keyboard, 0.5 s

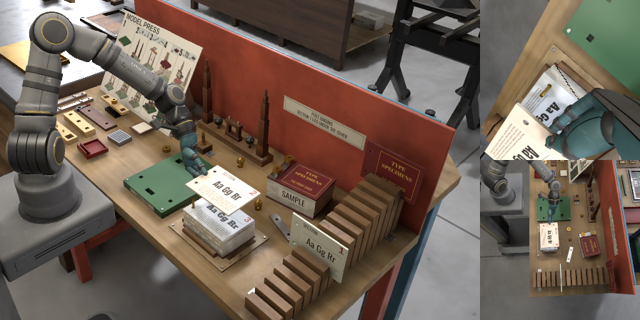R -69 741 927, 58 7 -81, -4 100 5, 0, tips 12 34 104, 17 45 105, 2 45 104. Base. Camera 1765, 2 60 80, 100 -3 0

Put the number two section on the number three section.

> a3 f26 s1 middle 1 -1 0
